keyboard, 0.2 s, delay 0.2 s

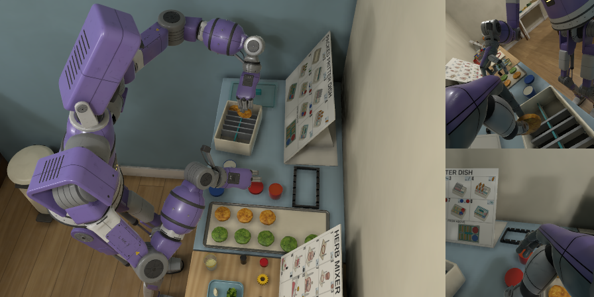R -28 1274 815, 11 84 54, 98 0 -20, 62, tips 15 8 124, 24 85 125, 7 85 125, -10 40 66. L -17 1239 1076, -1 100 -5, 27 5 96, 1, tips 15 -36 124, 16 -60 126, 7 -44 70, -10 -41 62. Base. Camera 1395, -6 81 59, 100 8 0

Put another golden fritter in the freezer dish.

R> d24 f19 s33 k10 q2 j2 L> d2 f2 w4 x1
